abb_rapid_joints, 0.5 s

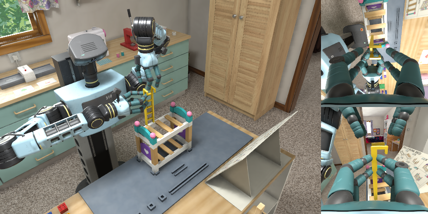R joints 110 52 -89 132 -55 4 -102, 354 79 368, 13 99 -1, 99 -13 -4, 5, tips 19 -11 130, 19 10 131, -19 11 130, -19 -10 131. L joints 155 19 -110 70 -33 115 45, 366 101 441, -1 0 -100, 99 -14 -1, 48, tips 18 32 131, 19 -32 131, -19 -32 131, -19 32 131. Torso joints 526. Base. Camera 1071 -427 923, -63 53 -57, 66 75 -4
T_ROB_R: MoveAbsJ [110.0,51.9,-89.2,132.4,-55.4,4.3,-102.0], vmax, fine, tool0;
T_ROB_R: g_MoveTo 5.2;
T_ROB_R: Set_thumb [18.7,-11.0,129.6];
T_ROB_R: Set_index [18.6,10.4,130.8];
T_ROB_R: Set_middle [-18.6,11.2,130.3];
T_ROB_R: Set_ring [-18.6,-10.2,130.6];
T_ROB_L: MoveAbsJ [155.1,19.5,-110.0,70.0,-33.2,115.1,44.6], vmax, fine, tool0;
T_ROB_L: g_MoveTo 48.0;
T_ROB_L: Set_thumb [18.4,32.4,131.3];
T_ROB_L: Set_index [18.6,-31.8,131.2];
T_ROB_L: Set_middle [-18.6,-32.2,131.0];
T_ROB_L: Set_ring [-18.6,32.1,131.3];
Set_torso [526.0];
Set_base [0.0,0.0,0.0];

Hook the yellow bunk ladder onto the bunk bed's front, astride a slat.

T_ROB_R: g_MoveTo 0.0;
T_ROB_R: Set_thumb [18.3,10.9,117.3];
T_ROB_R: Set_index [18.6,-21.7,109.7];
T_ROB_R: Set_middle [-18.6,-22.7,107.3];
T_ROB_R: Set_ring [-18.6,24.1,106.8];
T_ROB_L: MoveAbsJ [154.2,22.5,-110.5,77.2,-33.5,110.9,46.9], vmax, fine, tool0;
T_ROB_L: g_MoveTo 43.3;
T_ROB_L: Set_thumb [18.4,29.9,131.9];
T_ROB_L: Set_index [18.6,-29.9,130.9];
T_ROB_L: Set_middle [-18.6,-30.4,130.7];
T_ROB_L: Set_ring [-18.6,29.9,131.0];
Set_base [0.0,0.1,0.0];
